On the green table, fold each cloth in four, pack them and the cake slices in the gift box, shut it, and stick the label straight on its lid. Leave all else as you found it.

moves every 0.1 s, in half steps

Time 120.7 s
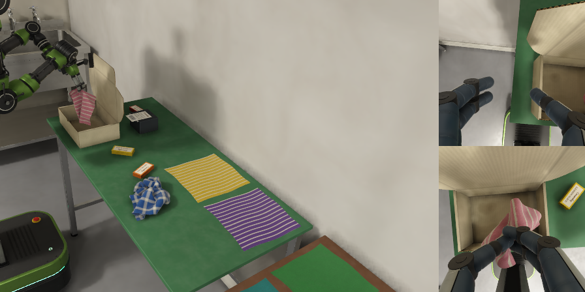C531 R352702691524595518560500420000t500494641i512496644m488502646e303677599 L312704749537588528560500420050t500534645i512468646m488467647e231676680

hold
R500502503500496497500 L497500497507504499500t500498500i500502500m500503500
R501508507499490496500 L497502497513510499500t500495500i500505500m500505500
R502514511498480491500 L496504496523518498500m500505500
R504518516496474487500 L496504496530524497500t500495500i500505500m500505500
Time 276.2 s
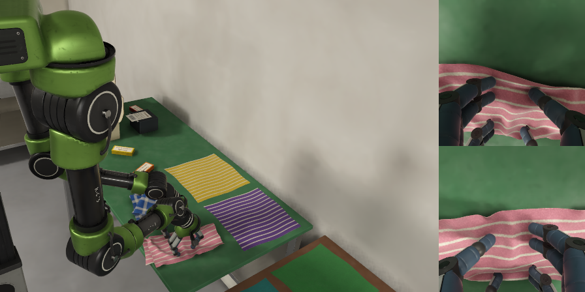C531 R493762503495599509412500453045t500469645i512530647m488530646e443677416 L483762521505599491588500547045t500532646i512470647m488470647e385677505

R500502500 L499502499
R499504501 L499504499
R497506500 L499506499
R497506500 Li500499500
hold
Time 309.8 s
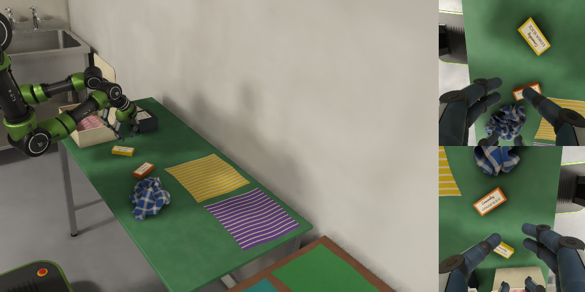C531 R423716613496600507420500440028t500477646i512522647m488522647e364676528 L406716635506600492580500560028t500523646i512478647m488478647e308675606

B535476499
B540473499
B545469500
B549467500
B552465499
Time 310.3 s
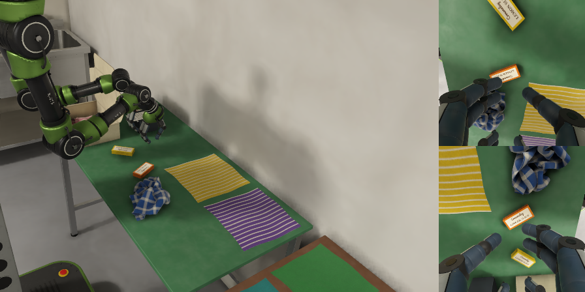C531 R452716613495600507420500440028t500477646i512522647m488522647e392676529 L435716635506600493580500560028t500523646i512478647m488478647e336675607

B554463499
B556462499
B557462499
B556462499
B553463500
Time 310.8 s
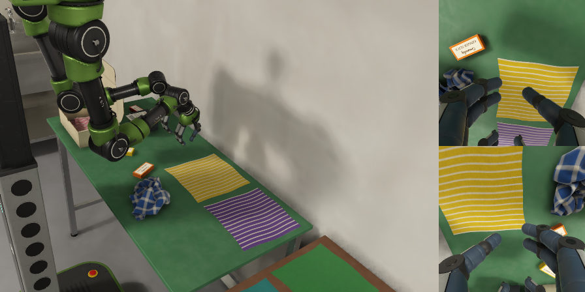C531 R489716614495600507419500441028t500477646i512522647m488522647e428676530 L472716637505600493580500559028t500523646i512478647m488478647e372675609

B550466500
B547469499
B543471499
B537475499
B531479500
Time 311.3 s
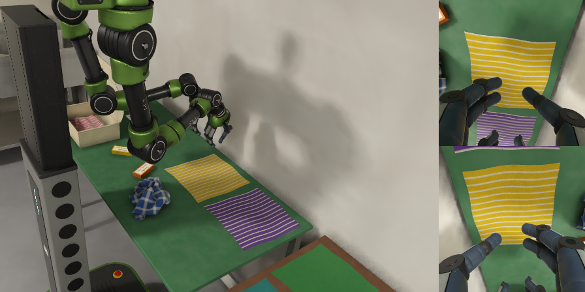C531 R516716615495600507419500441028t500477646i512522647m488522647e457676531 L500716637505600493581500559028t500523646i512478647m488478647e402675610

B525484500
B518488500
B510493500
hold
hold
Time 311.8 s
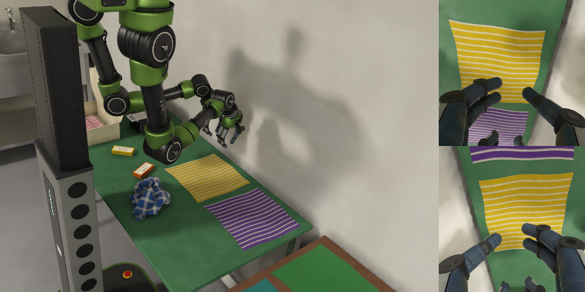C531 R529717615495600507419500441028t500477646i512522647m488522647e467676532 L512717638505600493581500559028t500523646i512478647m488478647e411675610

hold
hold
hold
hold
hold
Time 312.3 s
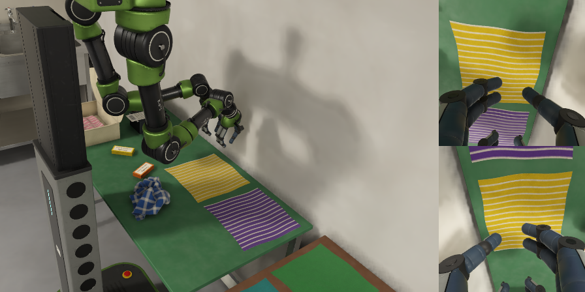C531 R528716616495600507419500441028t500477646i512522647m488522647e467676532 L512716638505600493581500559028t500523646i512478647m488478647e412675611

hold
hold
R501498489501506504500t500498500i500502500m500502500 L487498506494494500500t500502500i500498500m500498500
R508500476504514510500t500490500i500510500m500510500 L479500516489486499500t500510500i500490500m500490500
R516502461506524519500t500490500i500510500 L468502527480476499500
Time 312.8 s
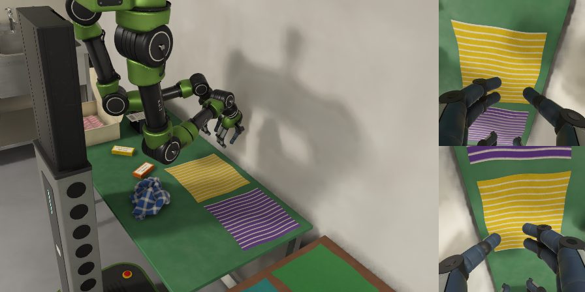C531 R529716615494600507418499442030t500476646i512523647m488523647e467676531 L511716639506599491579501561030t500524646i512477647m488477647e411675611

R521504451507530523500 L457504533476470500500
R521506446510534526500 L453504535472466499500
R517506447509536527500 L455506533470464500500
R512506454509538527500 L461506525470462500500
R509504462507540526500 L467506520472460502500
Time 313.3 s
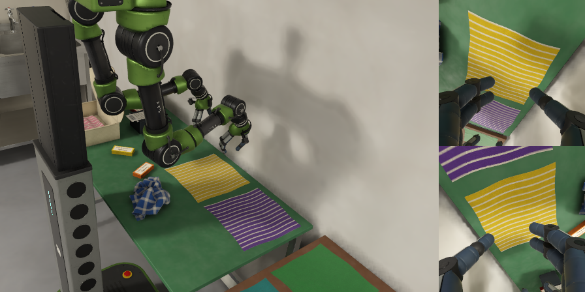C531 R533718604478596518408485464048t500467646i512532647m488532647e468676528 L502718645511595472562515577047t500533646i512469647m488468647e407676612

R507506469507540526500 L472506517474460502500
R506506471505540526500 L474506516476460503500
R505508473505540526500 L475506512476460503500
R503508473505540526500 L475506512474458502500
R502508476506540524500 L477508507474458502500
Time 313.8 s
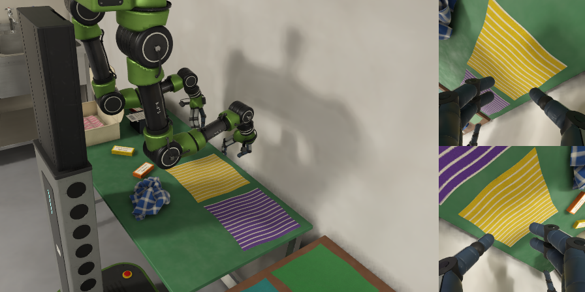C531 R534719599467589530406468492048t500467646i512532647m488532647e469676526 L497719648520589459536532588047t500533646i512468647m488468647e405676613

R501508477506540524500 L478508506474460502500
R498508480505542523500 L480510505476460503500
R498508483503542521500 L483510505477458505500
R496508484500544521500 L484510504478456506500
R498510486500544521500 L486508502481456506500
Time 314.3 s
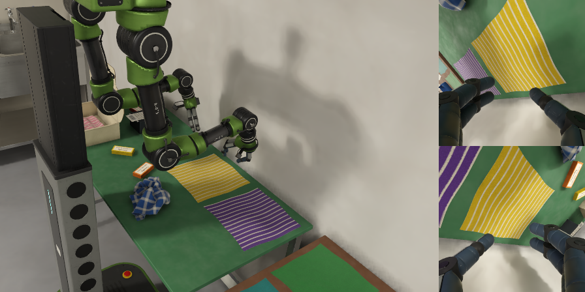C531 R534721595464582544414452518048t500467646i512532647m488532647e468676525 L494721650532582452508548587047t500533646i512468647m488468647e403676613

R498510486499544520500 L486508502481456506500
R496510487499542520500 L486510502481456506500
R496510487499542520500 L486512499480456505500
R496512490502544520500 L489512497480456505500
R493512493501544518500 L490512495481456506500
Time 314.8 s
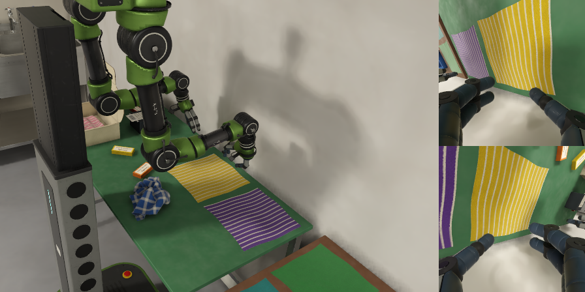C531 R534723593467578554430442541048t500467646i512532647m488532647e467677523 L491723650543577453481559579047t500533646i512468647m488468647e400677612

R492512494496544517500 L493510495484456509500
R492512497495544515500 L493512495487456509500
R493512498495546515500 L495512494487456509500
R492512500495546515500 L496514493487456509500
R490512498495546515500 L498514491487454509500
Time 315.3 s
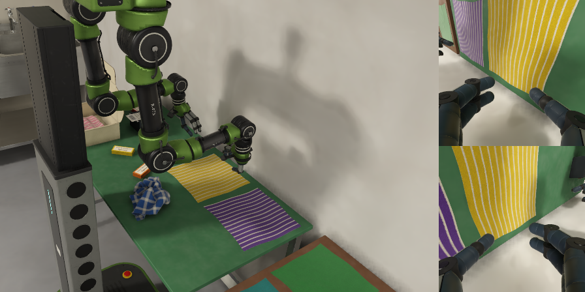C531 R533726592479575563458435564048t500467646i512532647m488532647e465677522 L491726649554575461452565558047t500533646i512468647m488468647e398677611

R492514500495544515500 L498514491488454511500
R492514500495544515500 L498512491488454511500
R493514501492544515500 L499512493488456511500
R491512502491546514500 L500512492490456512500
R493512504488546511500 L502512493491456514500
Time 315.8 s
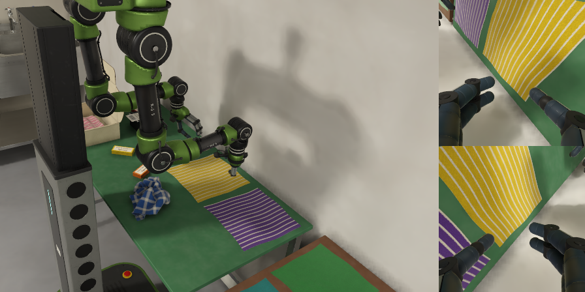C531 R532729593492577564489436576048t500467646i512532647m488532647e463677521 L491729648559576474431565533047t500533646i512468647m488468647e397677610

R491512505488546511500 L503512492492454515500
R491512505488544511500 L503512492494454514500
R493512507488544511500 L503512489494454514500
R493512507488544511500 L503512489494456514500
R493512507487546509500 L503512492495456515500
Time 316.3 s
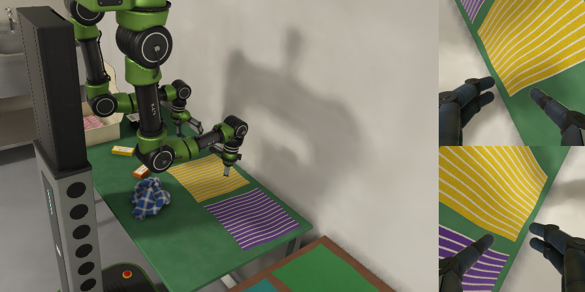C531 R531732594506582557520443580048t500467646i512532647m488532647e463677522 L492732647557582490418557504047t500533646i512468647m488468647e399677610

R493512507487546509500 L503512492495456515500
R493514507485544508500 L503514492496456517500
R493514507484544506500 L505514490498456518500
R493512507483544505500 L506512492499456520500
R493512507481544506500 L508512490499456520500
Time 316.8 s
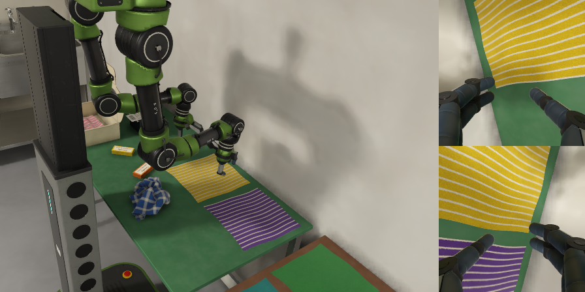C531 R530735595517588545546452575048t500467646i512532647m488532647e465677525 L493735645548587504415548478047t500533646i512468647m488468647e403677611

R493512507481544506500 L506512492499456520500
R493514507481544506500 L506514492501456518500
R495518507481542506500 L505518493500458521500
R497530506480536510500 L506530495496464522500
R501544504480526513500 L506544500492474524500
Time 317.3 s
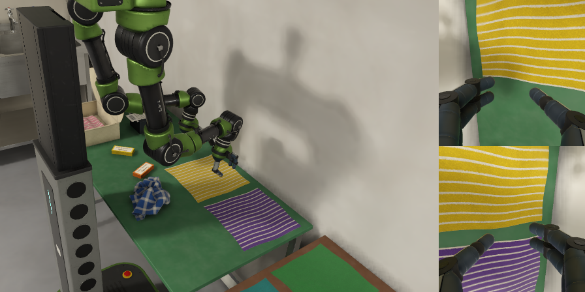C531 R529739596525593525570465562048t500467646i512532647m488532647e469675531 L494739644531594517420535451047t500533646i512468647m488468647e411675613

R503562503479514519500 L507560505488486525500
R506574503481506523500 L508572506485494525500
R507578505480502526500 L508578506480498526500
R505578506480500529500 L507578505479500527500
R504566504483500523500 L503566503483500523500
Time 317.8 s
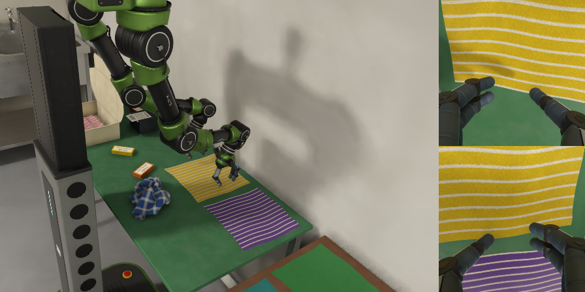C531 R530755597510599507580488559048t500467646i512532647m488532647e482669544 L496755645510599507420512441047t500533646i512468647m488468647e429668621

R501552501486500518500 L499552501486500518500
R497530497 L496532498
R496512496497500506500 L494512497
L493502495499500501500
L494498497
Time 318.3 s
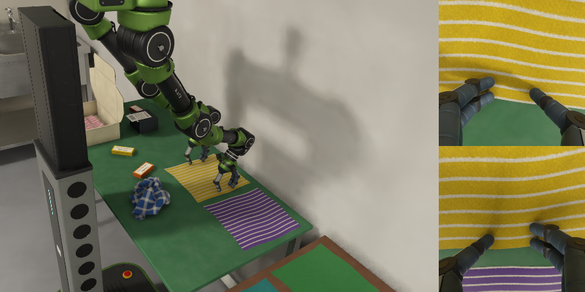C531 R530762598501600501580498560048t500467646i512532647m488532647e491663553 L496762645502600501420502440047t500533646i512468647m488468647e440661626

hold
hold
hold
hold
hold
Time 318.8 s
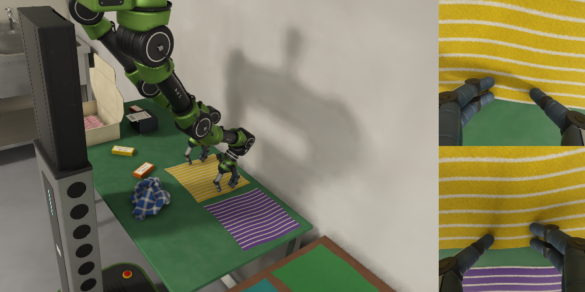C531 R531762598501600501580498560048t500467646i512532647m488532647e492662553 L496762645502600501420502440047t500533646i512468647m488468647e441660626

R496500498 L497498497
R496502498 L497502497
R497504500 L499504499
R499506499 L497506500
L497506500
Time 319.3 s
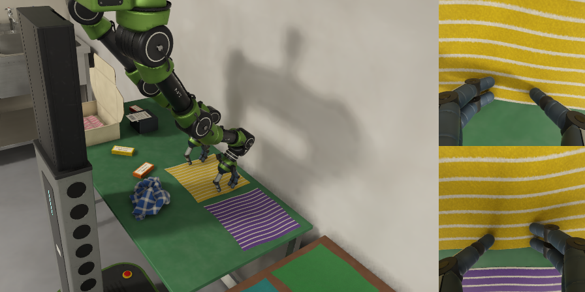C531 R530763598501600501580498560047t500467645i512532647m488532647e492662554 L496763645501600501420502440048t500533646i512468647m488468647e442659627

R499504499
Rt500499500 L497504500
hold
Lt500501500
hold
Rm500501500
Rt500499501 Lm500499500
Li500499500
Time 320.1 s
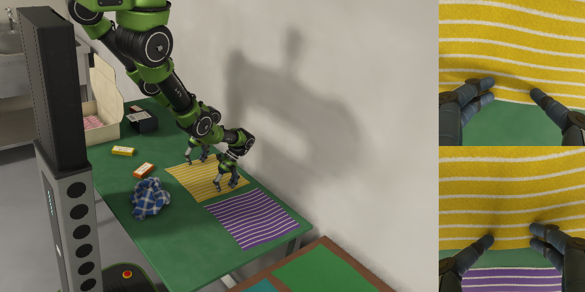C531 R530763598501600501580499560048t500467645i512532647m488532646e493661554 L496763645501600501420501440048t500533645i512469647m488468647e443659627

hold
Rt500504500i500495500m500495500 Lt500495500i500505500m500505500
Rt500505500
R499502499i500495500 Li500506500m500505500
Rt500505500i500495500m500495500 Lt500495500i500506500m500505500
Rt500504500i500495500m500495500 Li500506500m500505500
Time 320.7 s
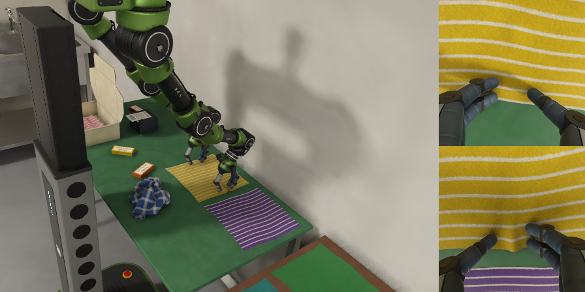C531 R530763598501600501580499560039t500471645i512526647m488527646e493661554 L496763645501600501420502440039t500530645i512474647m488474647e443659627

R499504499t500504500i500495500m500495500 Lt500495500i500506500m500505500
Rt500504500i500495500m500495500 L496504498t500495500i500506500m500505500
Rt500504500i500495500m500495500 Li500506500m500505500
Rt500504500i500495500m500496500 Lt500496500i500506500m500505500
Rt500504500i500495500m500496500 Lt500496500i500505500m500505500
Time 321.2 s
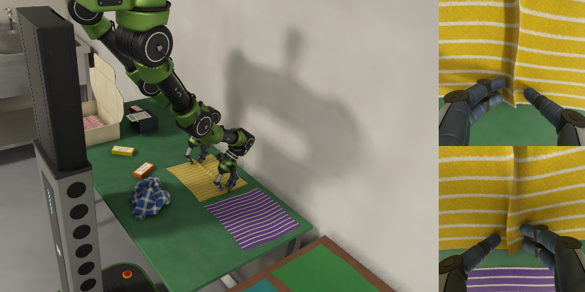C531 R530763598501600501580499560025t500477645i512518647m488519646e493661554 L496763645501600501420502440025t500524645i512483647m488482647e443659627

Ri500495500m500496500 Lt500496500i500505500m500505500
Rt500503501i500495500m500496500 Lt500496500i500505500m500505500
Rt500503501i500495500m500496500 Lt500496500i500505500m500505500
Rt500503501i500495500m500496500 Lt500496500i500505500m500505500
Rt500504500i500495500m500496500 Lt500496500i500505500m500505500
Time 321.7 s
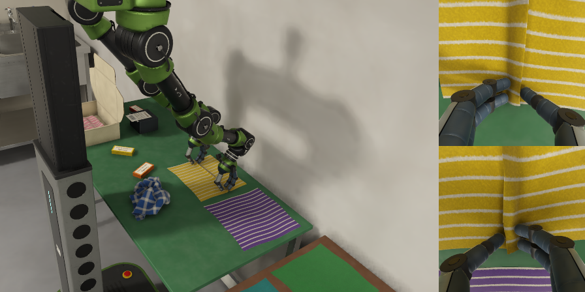C531 R530763598501600501580499560015t500481645i512512647m488514646e493661554 L496763645502600501420502440014t500520645i512490647m488488646e443659627

R499502499t500504500i500495500m500496500 Lt500496500i500505500m500505500
Rt500504500i500495500m500496500 L497506500t500496500i500505500m500504500
R499504499t500504500i500495500m500496500 Lt500496500i500505500m500504500
Rt500504500i500494500m500495500 L496504498t500496500i500505500m500504500
Rt500499500i500494500m500495500 Li500505500m500504500
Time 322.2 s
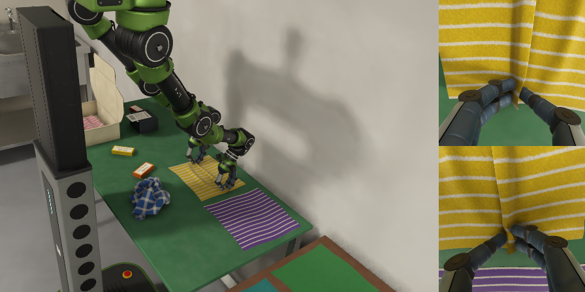C531 R530763598501600501580498560007t500485646i512506647m488510647e493661554 L496763645502600501420502440003t500516645i512497647m488495646e443658627

Ri500493499m500494499 Lt500496500m500504500
R497504497m500494499 Lt500495500m500504500
Rm500494499
Rm500494500 L496504498t500499500i500501500m500501500
Rm500494500 Lt500489495i500509496m500508496
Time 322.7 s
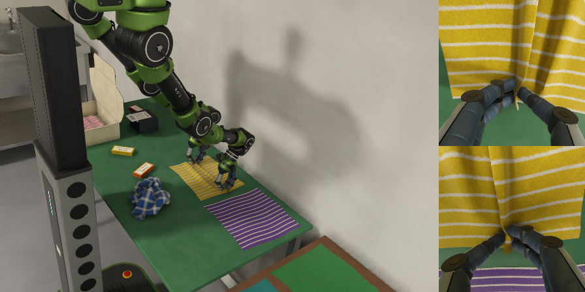C531 R530762598501600501580498560006t500482646i512502647m488506647e493662554 L496763645501600501420502440000t500515646i512498647m488498647e443659627

Rt500504498i500496498m500496498 L496504498t500478489i500518491m500516491
Rt500516494i500488494m500488494 Lt500470483i500524486m500522487
Rt500526487i500480489m500481489
Rt500528485i500479488m500479487 Lt500471483
Rm500480488 L494504500
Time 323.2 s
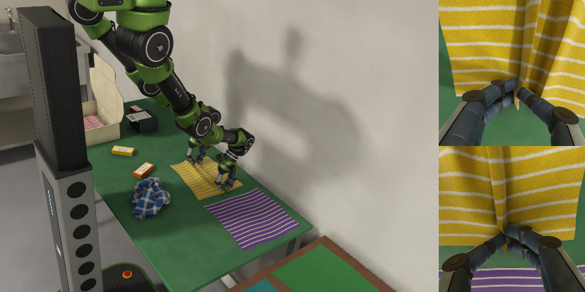C531 R530763598501600501580498560000t500485644i512500646m488502645e492662554 L496763645502600501420502440000t500513645i512500646m488500646e442659627

R499504496
L494504500t500473485
hold
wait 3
L494506500
hold
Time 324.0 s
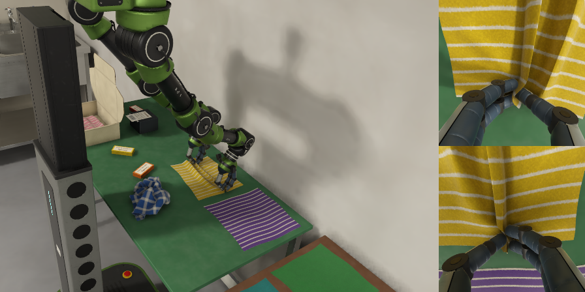C531 R530763598501600501580498560000t500485644i512500646m488502645e493661554 L496763645502600501420502440000t500512644i512500646m488501645e443659627

L494504500
hold
hold
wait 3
R497492497503500494500 L493492498504500496500
R497478497506500489500 L493478498509500492500
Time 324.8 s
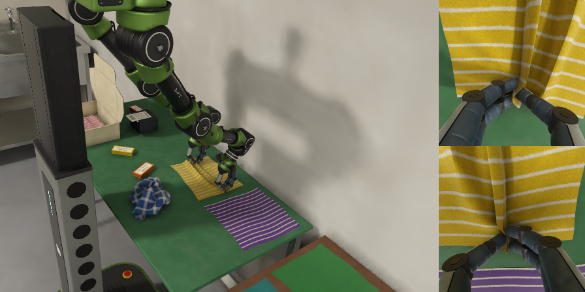C531 R530763598502600502580498560000t500485644i512500646m488502645e492662554 L496763645502600501420502440000t500512644i512500646m488501645e442660627

R496456496511500482500 L490458495513500485500
R495438494515500475500 L490438492518500478500
R490426492518500473500 L488426490520500474500
R490422492520500471500 L486422491521500473500
R492422494520500474500 L488422492521500473500
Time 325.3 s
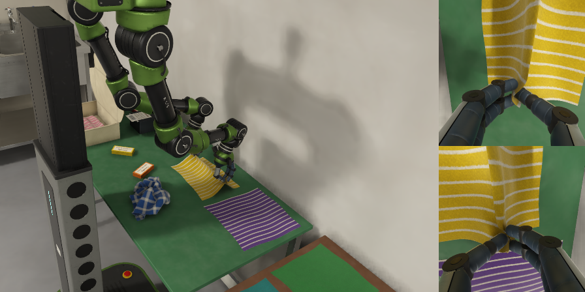C531 R530749598519597514578476558000t500486644i512500646m488501645e477672539 L495749644519597514422524442000t500512644i512499646m488501645e421672617

R493424493520500474500 L492424494520502474500
R495426491520504474500 L497426494521504475500
R494426487519506477500t500523487 L499426496521506478500
R491426484521510478500 L502426496522508480500
R488428478521512481500m500483490 L507428496522512483500
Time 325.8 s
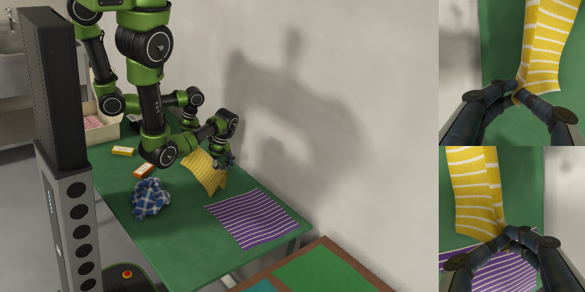C531 R529734596536590527574455550000t500488643i512498645m488500644e465677526 L496733643536590527426544450000t500512644i512499647m488501645e407676611

R484440474522516485500 L512440495523516487500
R481452471522522491500 L517454495523522493500
R475466466520526498500 L523468495523526498500
R471476462521530502500 L530476494521530502500
R465482459521530505500 L536482492520532507500
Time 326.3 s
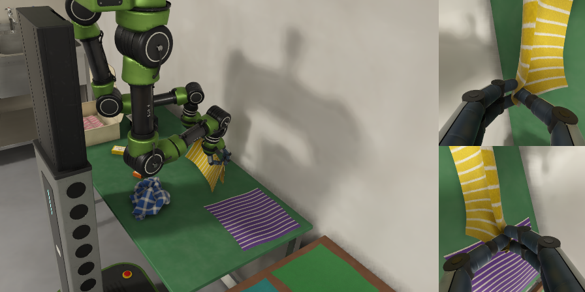C531 R524725590544584533579447529000t500488643i512498645m488500644e455677515 L501725642544584533420553471000t500512644i512499647m488501645e406676609

R461486457520532507500 L537486490521532508500
R459490461518532511500 L539490489519532509500
R460494466516532512500 L537494488516530512500
R463496471513532515500 L537496488513530515500
R464498476512532516500 L539498486511530517500
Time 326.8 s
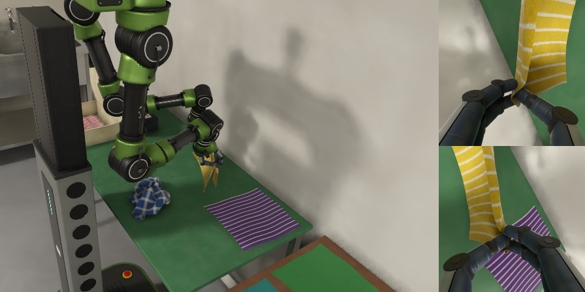C531 R517723583545583532587451504000t500488643i512498645m488500644e446676506 L509723640544583533412548497000t500512644i512499646m488501645e414675609

R466500477509532519500t500523488 L543498485512532519500
R466500477510532520500 L543500482510532520500
R466500477510532520500 L543498479510532520500
R466498480510532520500 L541498479509532519500
R465498483509532519500 L539498475509532519500
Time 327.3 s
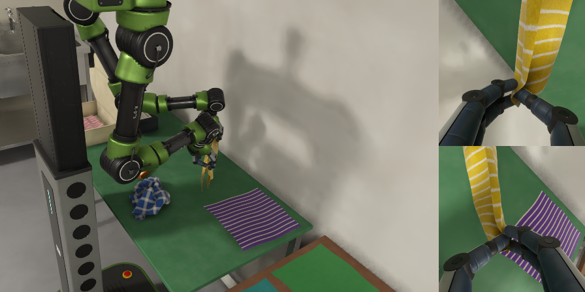C531 R510723579540587529591465480000t500488643i512498645m488500644e440675502 L519724635539587529408534521000t500512644i512499646m488501645e426671608

R467498484508532520500 L537498475506532519500
R467498487505532520500 L538498473506532519500
R466498490505532520500 L537498472505532520500
R466498493505532520500 L537498472505532520500
R465500494503532521500 L535498470503532519500
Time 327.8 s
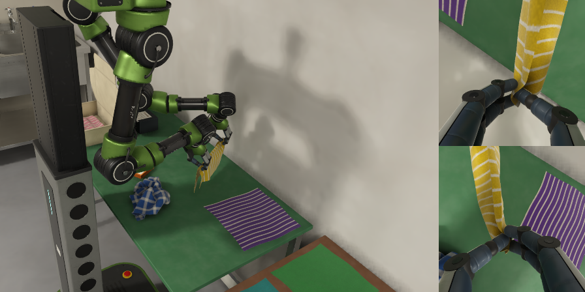C531 R504723577534591523588479457000t500488643i512498645m488500644e437674498 L527724629532592524412520543000t500511644i512499646m488501645e437666607

R468500497503532521500 L534498469503532519500
R470498500502532520500 L533498467502532520500
R473498503502532520500 L533498467501532518500
R476498506499532520500 L532500470499532520500
R478500509498532521500 L534500469496532520500
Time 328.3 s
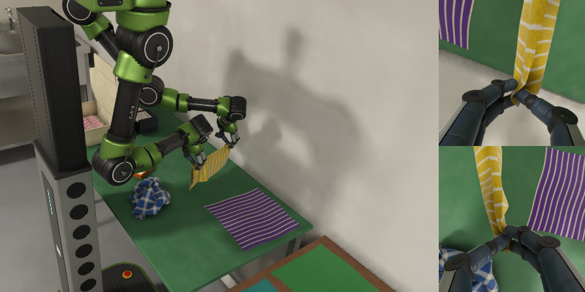C531 R498723577525595517578491438000t500488643i512498645m488500644e436673497 L534724622523596518422507563000t500511644i512499647m488501645e447659604

R481502512495532521500 L533502467495532521500
R482504513495532521500 L533502467493532520500
R482504513495532521500 L530502470493532520500
R485504511495526518500 L525502474495526515500
R487502509497520514500 L516500480497520511500
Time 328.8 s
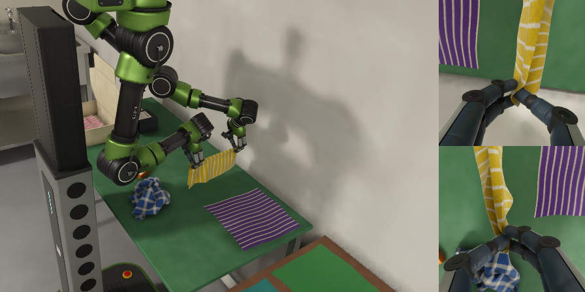C531 R496724580515598510564498423000t500488643i512498645m488500644e439674498 L540725616513599511436500577000t500511644i512499647m488501645e460647601

R491500505497512508500 L508500488498512507500
R491500502
hold
hold
hold
